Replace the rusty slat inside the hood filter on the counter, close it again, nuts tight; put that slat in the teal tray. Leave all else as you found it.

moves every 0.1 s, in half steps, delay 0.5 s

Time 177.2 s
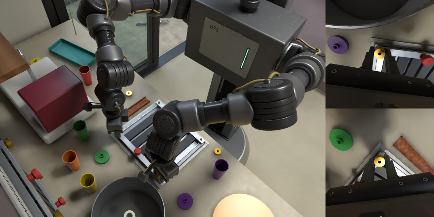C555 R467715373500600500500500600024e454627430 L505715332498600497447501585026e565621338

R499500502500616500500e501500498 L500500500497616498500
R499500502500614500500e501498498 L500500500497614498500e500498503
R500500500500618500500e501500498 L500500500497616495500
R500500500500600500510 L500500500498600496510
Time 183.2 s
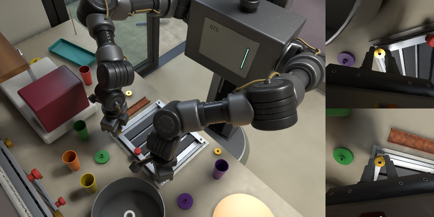C555 R467715373500600500543500590025e454626430 L505715332498600497488502599026e565621338

R500500500500616500500e498504499 L501500498497616498500
R500500500500600500510e500500500 L501500498498600496510
R500500500500520500509 L501500498498520499508
R500500500500430500500 L500498500500430503500
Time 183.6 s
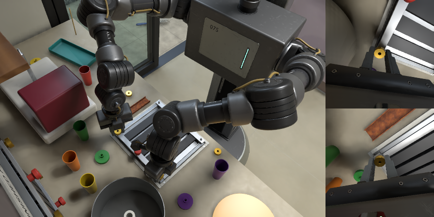C555 R467715373500600500597500526025e454626430 L505715332498600497568503573026e565621338

R501500498500388500500e512476497 L500500500502388504500
R501498498500382500500 L500500500503382502500
R500498500500382500500 L500500500503382502500
R500500503500382500500e517474498 L500498500502382504500
